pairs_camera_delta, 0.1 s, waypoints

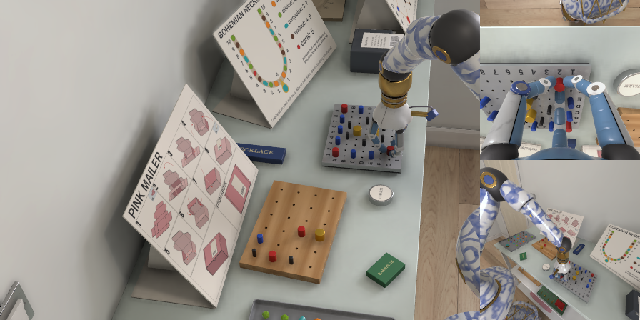R 371 -29 1704, 10 73 68, -69 54 -48, 14, tips 0 -16 147, 13 7 147, -13 7 147. Camera 2017, -10 -73 -67

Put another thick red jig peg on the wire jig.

position x=+0 y=+1 z=+1 grip=+2 thumb thumb_x=+0 thumb_y=-2 thumb_z=-1 index index_x=+1 index_y=+1 index_z=-1 middle middle_x=-1 middle_y=+1 middle_z=-1
